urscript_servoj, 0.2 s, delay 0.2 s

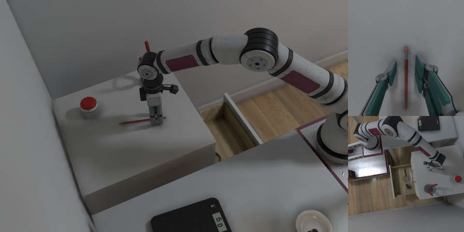R joints 28 48 -10 69 9 62 -22, 900 -365 766, 3 -2 -100, 29 96 -1, 35. Torso joints 196. Camera 1142 553 1902, -20 -60 -77, -91 40 -7
servoj([0.4961, 0.8324, -0.1827, 1.2019, 0.1581, 1.0836, -0.3901])
rq_move(180)
set_torso([0.196])

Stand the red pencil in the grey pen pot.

servoj([0.4959, 0.8456, -0.1807, 1.2090, 0.1597, 1.0631, -0.3904])
